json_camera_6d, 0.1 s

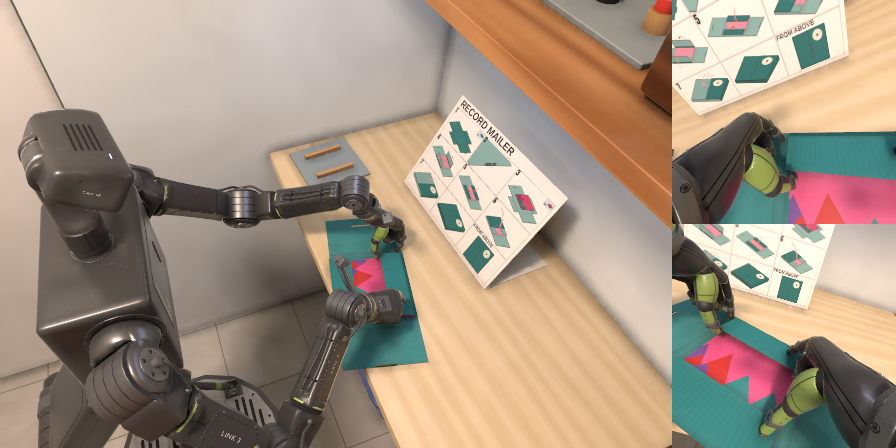R 102 196 1212, -7 34 94, 97 -21 14, 76, tips 15 -16 121, 16 106 123, 6 43 74, -10 40 66, -22 39 60. L 133 72 1322, -3 85 52, -83 27 -49, 32, tips 12 -16 123, 15 -82 125, 6 -44 74, -10 -40 66, -21 -39 60. Base. Camera 1062, -1 -66 -75
{"right": {"position": [0.102, 0.196, 1.212], "rotation": [-0.241, -0.919, 0.311, 0.968, -0.205, 0.145], "gripper": 0.076, "thumb": [0.015, -0.016, 0.121], "index": [0.016, 0.106, 0.123], "middle": [0.006, 0.043, 0.074], "ring": [-0.010, 0.040, 0.066], "little": [-0.022, 0.039, 0.060]}, "left": {"position": [0.133, 0.072, 1.322], "rotation": [0.563, 0.446, -0.695, -0.826, 0.274, -0.493], "gripper": 0.032, "thumb": [0.012, -0.016, 0.123], "index": [0.015, -0.082, 0.125], "middle": [0.006, -0.044, 0.074], "ring": [-0.010, -0.040, 0.066], "little": [-0.021, -0.039, 0.060]}, "base": [0.000, 0.000, 0.000]}

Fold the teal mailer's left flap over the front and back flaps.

{"right": {"position": [0.103, 0.197, 1.213], "rotation": [-0.241, -0.919, 0.312, 0.968, -0.204, 0.147], "gripper": 0.076, "thumb": [0.016, -0.016, 0.121], "index": [0.016, 0.106, 0.124], "middle": [0.006, 0.043, 0.074], "ring": [-0.010, 0.040, 0.066], "little": [-0.021, 0.039, 0.060]}, "left": {"position": [0.130, 0.078, 1.327], "rotation": [0.562, 0.453, -0.693, -0.827, 0.284, -0.485], "gripper": 0.032, "thumb": [0.012, -0.016, 0.123], "index": [0.015, -0.083, 0.125], "middle": [0.006, -0.043, 0.074], "ring": [-0.010, -0.040, 0.066], "little": [-0.021, -0.039, 0.059]}, "base": [0.000, 0.000, 0.000]}
